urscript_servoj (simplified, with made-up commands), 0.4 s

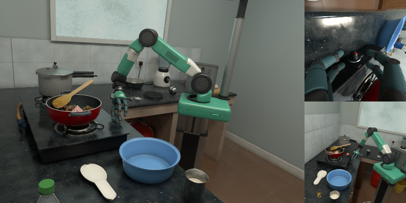R joints 88 52 103 -129 -58 12, 236 -418 80, 65 29 -71, 52 52 68, 56, tips 18 -36 147, 18 36 147, -18 36 147, -18 -36 147. Torso joints 838. Camera 1416 -43 590, -94 -16 -31, -20 97 11
servoj([1.5434, 0.9122, 1.7986, -2.2591, -1.0119, 0.2040])
rq_move(142)
set_thumb([0.018, -0.036, 0.147])
set_index([0.018, 0.036, 0.147])
set_middle([-0.018, 0.036, 0.147])
set_ring([-0.018, -0.036, 0.147])
set_torso([0.838])

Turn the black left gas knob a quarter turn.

servoj([1.4943, 0.9710, 1.8177, -2.1793, -0.9492, 0.1425])
set_index([0.018, 0.037, 0.147])
set_ring([-0.018, -0.037, 0.146])
